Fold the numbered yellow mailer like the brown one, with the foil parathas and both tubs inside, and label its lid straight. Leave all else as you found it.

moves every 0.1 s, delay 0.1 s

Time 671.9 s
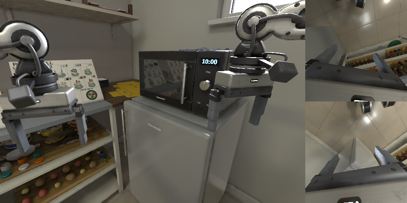C520 R553543322500600500402500478110e604491271 L448550313500600500403500478110e400506260 E487520

hold
E491501
E469502
E438505
E405507
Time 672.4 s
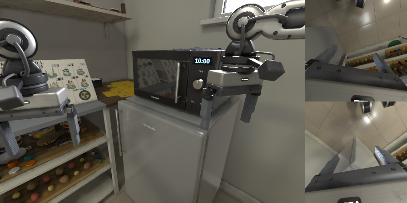C520 R546542325500600500404500471110e601491278 L442550309500600500404500471110e398506253 E483520

E378509
E361510
E355511
E362510
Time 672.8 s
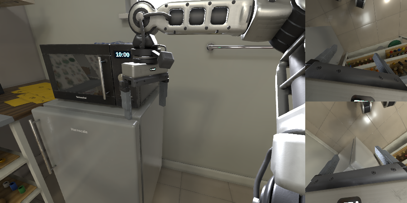C523 R491542333500600500431500427110e562490320 L408549267500600500431500427110e398505197 E453523

E382509
E411507
E447504
hold
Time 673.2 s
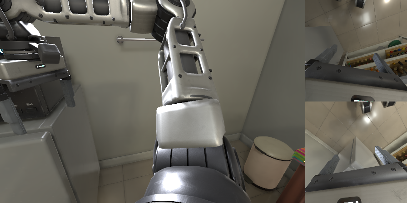C525 R441541314500600500474500403110e510489336 L400548217500600500474500403110e424504150 E425525

hold
hold
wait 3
E501500
E510500
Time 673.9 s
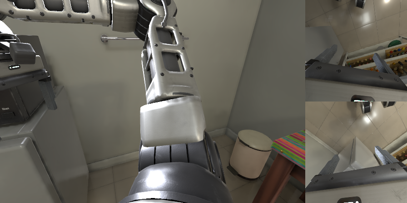C525 R436540311500600500479500402110e504489336 L400548212500600500479500402110e428504146 E422525

E526500
E549500
E573500
E596500
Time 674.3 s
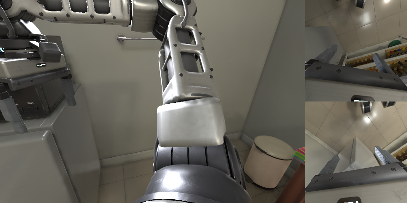C525 R448540319500600500467500406110e518489335 L399548225500600500467500406110e418504156 E429525

E617500
E637500
E653500
E666500
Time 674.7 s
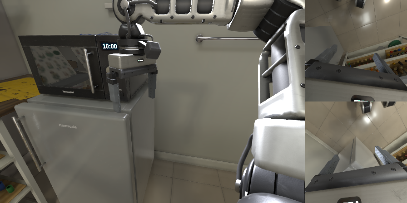C525 R501540334500600500425500434110e570489314 L413548276500600500425500434110e395504207 E459525

E675500
E680500
E681500
E679500
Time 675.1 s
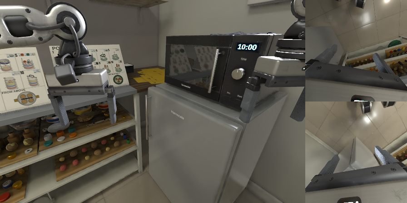C525 R577540306500600500400500504110e613489243 L473548325500600500400500504110e413504287 E502525

E672500
E662500
E648500
E631500
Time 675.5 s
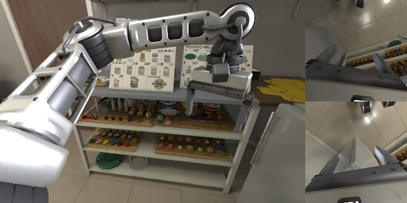C525 R612540235500600500429500571110e596489164 L549548319500600500429500571110e478504332 E545525

E611500
E588500
E564500
E539500
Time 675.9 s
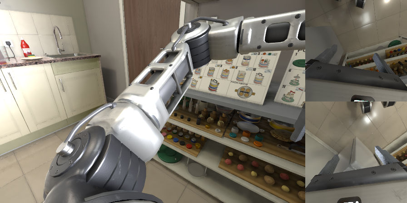C525 R604540184500600500470500595110e558489129 L587548288500600500470500595110e530504331 E572525

hold
hold
hold
hold
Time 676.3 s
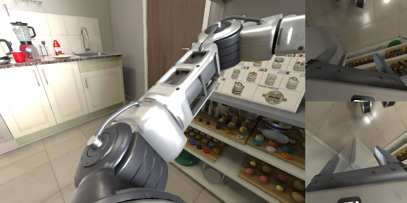C525 R600540175500600500479500598110e548489124 L592548280500600500479500598110e540504328 E578525

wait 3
R500498500 L500498500
R500494500e500494500 L500494500e500494500
R500489500e500488500 L500489500e500488500
R500484500e500483500 L500484500e500483500
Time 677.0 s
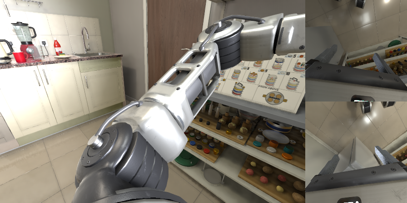C525 R599540174500600500479500598110e548490124 L592548280500600500479500598110e540504328 E578525

R500480500e500481500 L500480500e500481500
R500476500e500479501 L500476500e500479499
R500476500e499479501 L500475500e500479499
R500478500e500480500 L500478500e500480500
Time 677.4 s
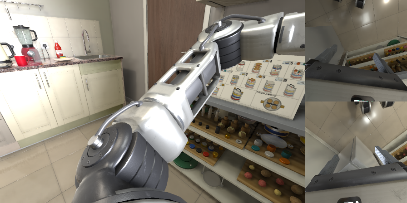C525 R600539174500600500479500598110e548490124 L592547280500600500479500598110e540504328 E578525

R500480500e500480500 L500481500e500480500
R500480500e500480500 L500481500e500480500
R500481500e500480500 L500481500e500480500
R500481500e500480500 L500480500e500480500
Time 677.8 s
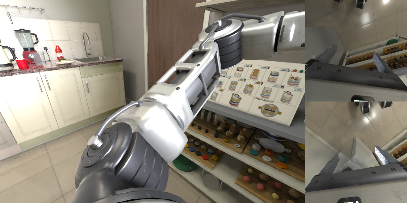C525 R599538175500600500479500598110e548490124 L592546280500600500479500598110e540504328 E578525

R500481500e500480500 L500481500e500480500
R500480500e500480500 L500480500e500480500
R500480500e500480500 L500480500e500480500
R500481500e500480500 L500481500e500481500
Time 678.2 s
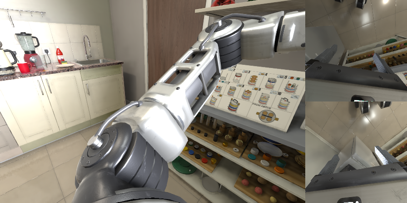C525 R599539175500600500479500598110e548490124 L592546280500600500479500598110e540504328 E578525

R500480500e500480500 L500480500e500480500
R500479500e500480500 L500479500e500480500
R500481500e500480500 L500480500e500480500
R500481500e500481500 L500481500e500481500
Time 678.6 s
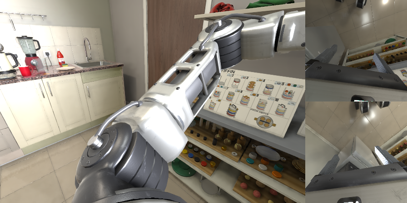C525 R599538175500600500479500598110e548489124 L592546280500600500479500598110e540504328 E578525

R500481500e500481500 L500481500e500481500
R500481500e500481500 L500481500e500481500
R500482500e500481499 L500482500e500481500
R500481500e500481499 L500482500e500481500
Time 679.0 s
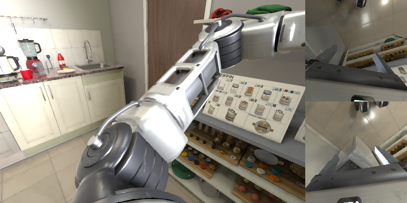C525 R599539175500600500479500598110e548489124 L592546280500600500479500598110e540504328 E578525

R500481500e500481500 L500481500e500481500
R500482500e500481500 L500481500e500481500
R500483500e500481499 L500483500e500481501
R500487500e501482498 L500487500e500483502
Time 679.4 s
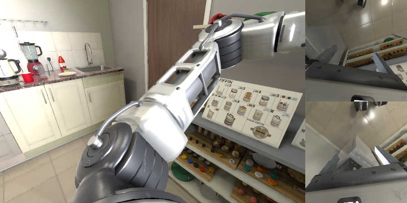C525 R599539175500600500479500598110e548490124 L592547280500600500479500598110e540504328 E578525

R500492500e501488499 L500492500e500489501
hold
hold
hold
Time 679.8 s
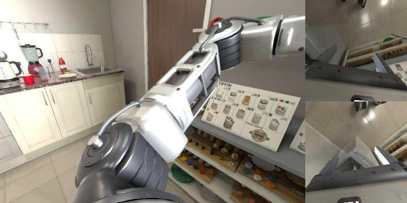C525 R599541175500600500479500598110e548489124 L592549280500600500479500598110e540504328 E578525

R500498500
hold
hold
B500500498
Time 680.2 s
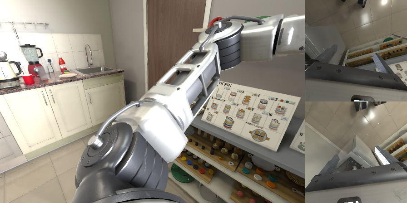C525 R599540174500600500479500598110e548489124 L592548280500600500479500598110e540504328 E578525

B500500494
B500500490
B500500486
B500500482
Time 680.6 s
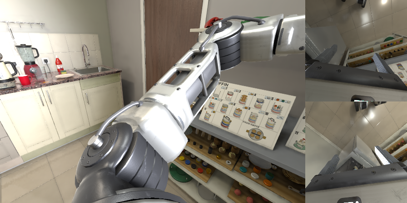C525 R599540174500600500479500598110e549489124 L592548280500600500479500598110e540504329 E578525

B500500478
R500500499 B500500474
B500500471
B500500467
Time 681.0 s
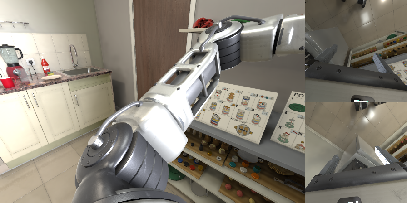C525 R599540174500600500479500598110e549489124 L592548280500600500479500598110e539504329 E578525

B500500463
B500500459
L500500499 B500500455
B500500452
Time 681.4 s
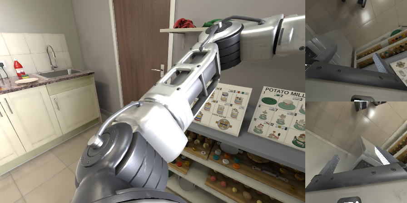C525 R599540174500600500479500598110e550489124 L592548280500600500479500598110e538504329 E578525

B500500449
B500500446
B500500442
B500500439
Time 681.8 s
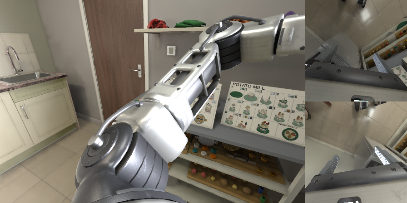C525 R599540174500600500479500598110e550489125 L592548279500600500479500598110e538504329 E578525

B500500436
R499500499 B500500434
B500500431
B500500429
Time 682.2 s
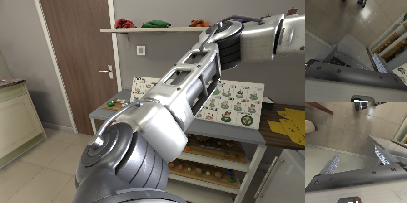C525 R599540174500600500479500598110e551489125 L592548279500600500479500598110e538504329 E578525

B500500426
B500500424
L500499499 B500500422
B500500421
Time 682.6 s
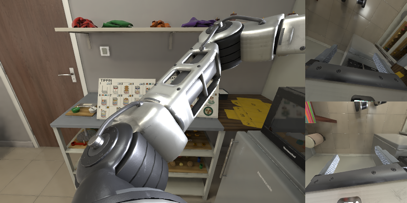C525 R599540174500600500479500598110e551489125 L592548279500600500479500598110e537504330 E578525

B500500419
L500500500 B500500418
B500500416
B500500415
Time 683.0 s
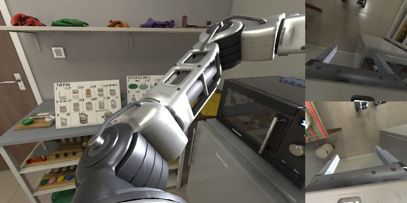C525 R599540174500600500479500598110e551489125 L592548279500600500479500598110e537504329 E578525

B500500414
L500500500 B500500414
B500500413
B500500413
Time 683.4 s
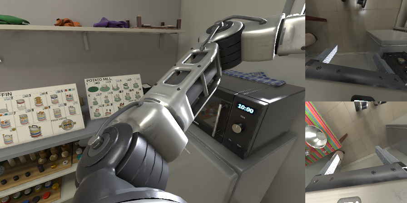C525 R599540174500600500479500598110e551489125 L593548279500600500479500598110e537504329 E578525

B500500413
B500500413
B500500413
B500500413
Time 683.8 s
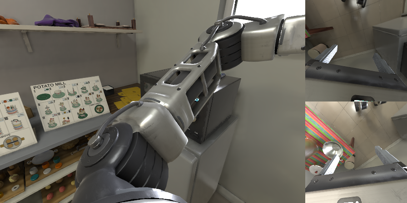C525 R599540174500600500479500598110e551489125 L593548279500600500479500598110e537504329 E578525

B500500414
B500500415
B500500416
B500500417
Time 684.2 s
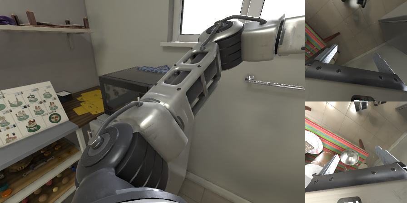C525 R599540174500600500479500598110e551489125 L593548279500600500479500598110e537504329 E578525

B500500418
B500500420
B500500422
B500500424
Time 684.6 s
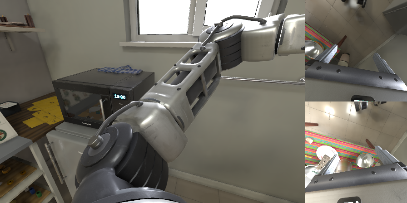C525 R599540174500600500479500598110e551489125 L593548279500600500479500598110e537504329 E578525

B500500426
B500500428
B500500430
B500500433
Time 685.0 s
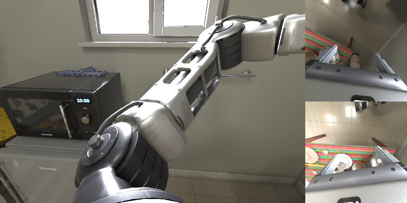C525 R599540174500600500479500598110e551489125 L593548279500600500479500598110e538504329 E578525

L500500501 B500500436
B500500438
B500500441
B500500445
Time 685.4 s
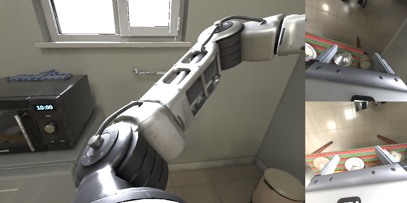C525 R599540174500600500479500598110e550489125 L593548279500600500479500598110e538504329 E578525

B500500448
R500500501 B500500451
B500500454
B500500458
